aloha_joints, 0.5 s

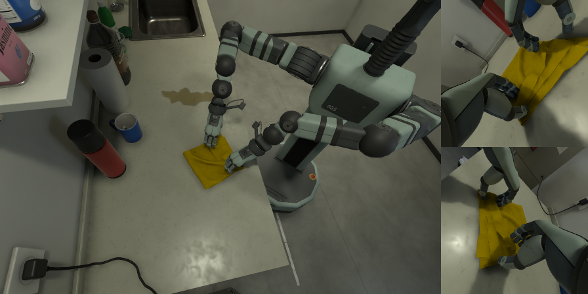R joints 135 88 54 121 60 4 -75, 441 -355 36, 1 0 -100, 95 30 1, 43, tips 13 10 105, 18 66 105, 3 64 105, -11 64 102. L joints 107 -22 73 71 53 17 -27, 480 -237 16, 9 -6 -99, -84 53 -11, 30, tips 13 -18 104, 17 -61 106, 3 -61 105, -11 -61 102. Torso joints 696. Camera 822 -136 755, -44 -22 -87, -55 83 7
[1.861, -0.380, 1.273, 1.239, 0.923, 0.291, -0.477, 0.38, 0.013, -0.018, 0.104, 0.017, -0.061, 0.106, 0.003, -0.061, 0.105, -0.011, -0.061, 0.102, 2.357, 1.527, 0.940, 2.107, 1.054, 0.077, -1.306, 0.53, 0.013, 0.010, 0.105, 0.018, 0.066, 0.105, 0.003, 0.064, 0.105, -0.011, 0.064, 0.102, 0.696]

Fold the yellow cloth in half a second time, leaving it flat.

[1.859, -0.381, 1.271, 1.237, 0.921, 0.293, -0.478, 0.38, 0.014, -0.018, 0.104, 0.017, -0.061, 0.106, 0.003, -0.061, 0.105, -0.011, -0.062, 0.102, 2.366, 1.548, 0.946, 2.128, 1.078, 0.094, -1.282, 0.38, 0.013, 0.018, 0.104, 0.018, 0.061, 0.106, 0.003, 0.061, 0.105, -0.011, 0.061, 0.102, 0.695]
